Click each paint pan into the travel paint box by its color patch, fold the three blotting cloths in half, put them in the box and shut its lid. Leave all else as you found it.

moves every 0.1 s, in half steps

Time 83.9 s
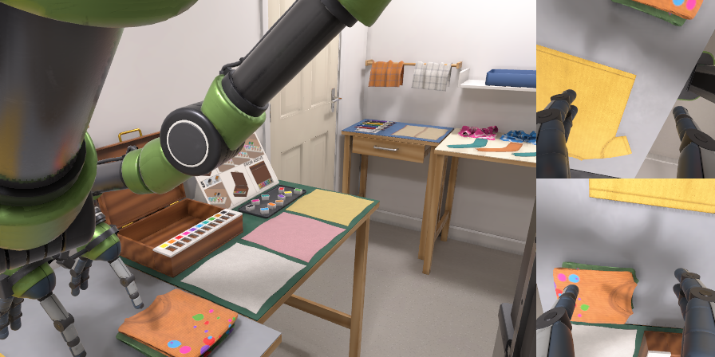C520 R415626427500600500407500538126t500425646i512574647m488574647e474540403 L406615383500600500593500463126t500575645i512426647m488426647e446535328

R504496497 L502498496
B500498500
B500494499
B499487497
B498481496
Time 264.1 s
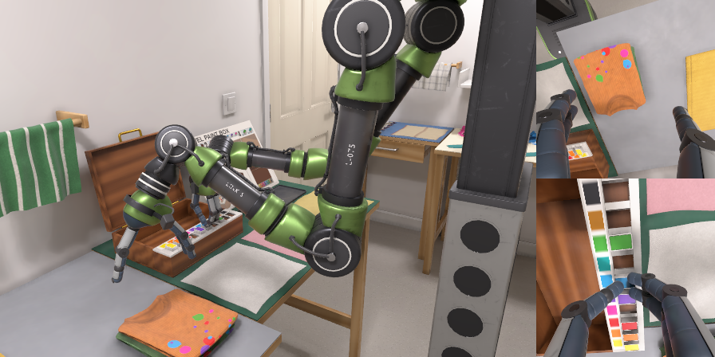C520 R449638535500600500583500445005t500489645i512511647m488511647e549585517 L440610429500600500420500440126t500575645i512426647m488426647e527597423

R503520500m500499500
R503522500i500499500
R504524502t500499501
R501500501
Ri500499500
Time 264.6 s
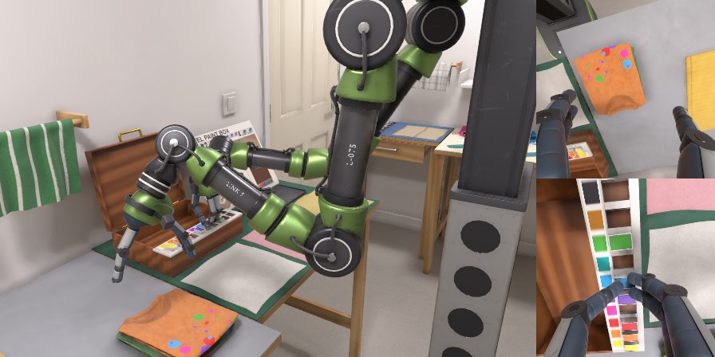C520 R449638535500600500583500445005t500489645i512511646m488511646e549585518 L440610429500600500420500440126t500575645i512426647m488426647e527597423

Rt500504499i500497499m500497499
Rt500506497i500495498m500495498
Rt500505498i500495498
hold
Rt500493503i500505502m500505502
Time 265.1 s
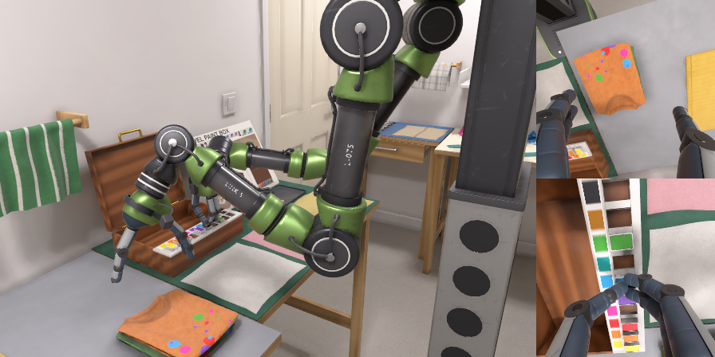C520 R449638535500600500583500445000t500494643i512506645m488506645e549585517 L440610430500600500420500440126t500575645i512426647m488426647e527597423

R504490499t500484503i500514502m500514502
R504480502t500479502i500520502m500520502
R519476523500502500500t500483500
R542482554500504500500t500491500
R555490572500514500500
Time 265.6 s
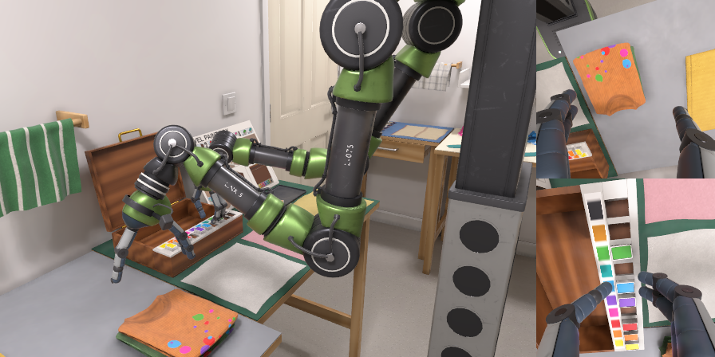C520 R451635538500600500583500444035t500473645i512525647m488525647e551586518 L440610429500600500420500440126t500575645i512426647m488426647e527597423

R552494569500528500500
R544496560500540500500
R536498551500546500500
R535498550503548500500
R535498547503548500500
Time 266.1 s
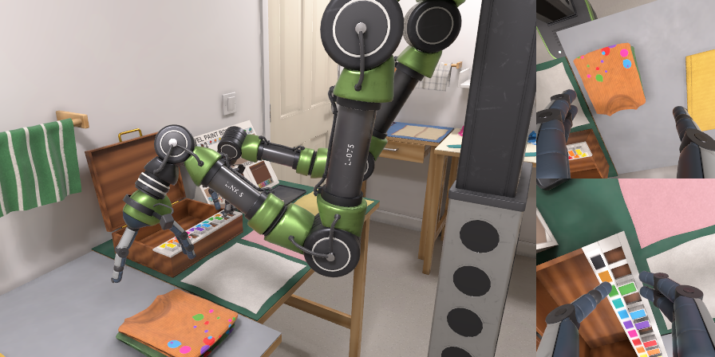C520 R460635550500600500566500425037t500472646i512527647m488527647e556588521 L440610430500600500420500440126t500575645i512426647m488426647e527597423

R536498548500548500500
R536498548500548500500
R536498548500548500500
R536498548501548499500
R536498548500546500500
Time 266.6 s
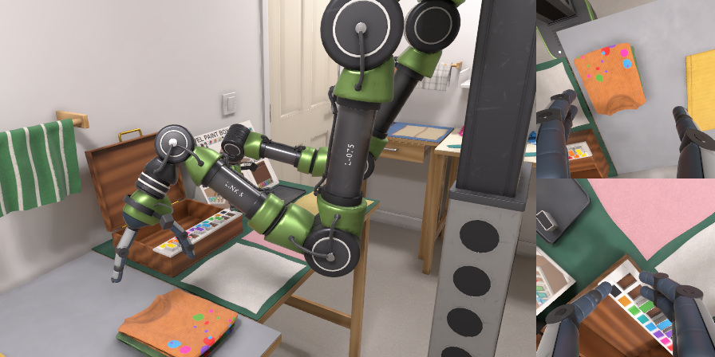C520 R468635561500600500533500406037t500472646i512527647m488527647e557589523 L440610430500600500420500440126t500575645i512426647m488426647e527597423

R535498547500546500500
R536500548500548500500
R535500547501548499500
R536500548501548499500
R536500548500548500500
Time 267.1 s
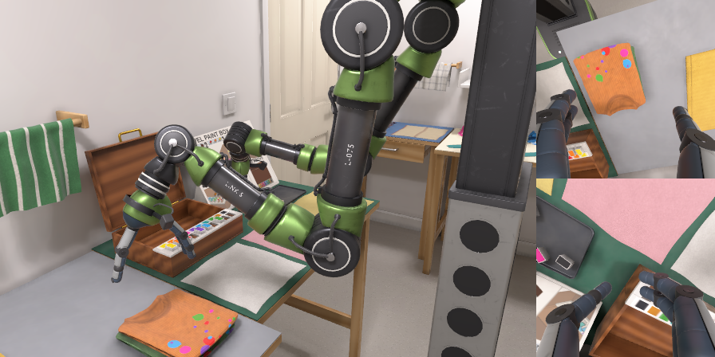C520 R475635571500600500500500400037t500472646i512527647m488527647e557588526 L440610430500600500420500440126t500575645i512426647m488426647e527597423

R536502548500548500500
R536504548500548500500
R536508548501548499500
R536510548500546500500
R535512547500546500500
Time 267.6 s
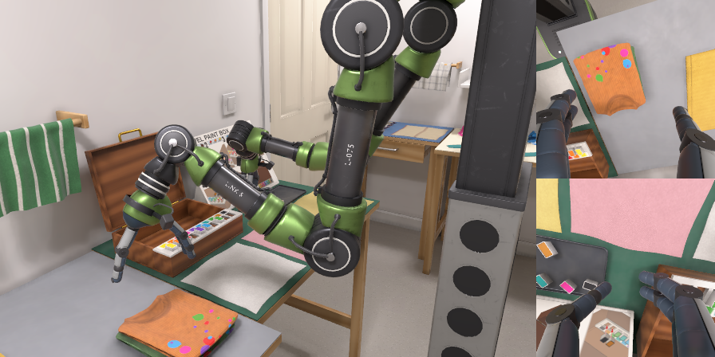C520 R481636580500600500470500405037t500472646i512527647m488527647e556587530 L440610430500600500420500440126t500575645i512426647m488426647e527597423

R535516547500548500500
R536518548500548500500
R536518548500548500500
R536518548500548500500
R535520547501548499500
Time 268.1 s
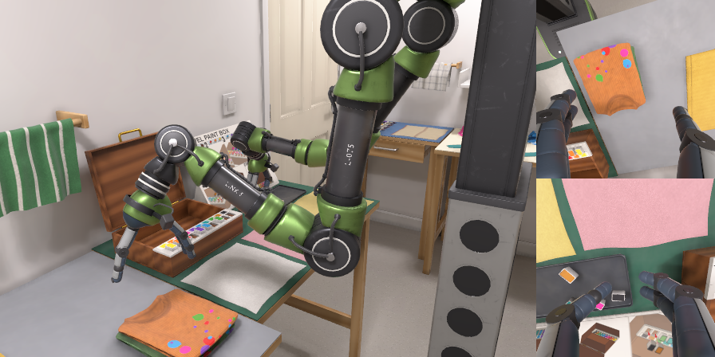C520 R489640591499600500437500423037t500472646i512527647m488527647e554585535 L440610430500600500420500440126t500575645i512426647m488426647e527597423

R536522545501546499500
R536520548500546500500
R536520548500548500500
R536520548500548500500
R535518547500548500500
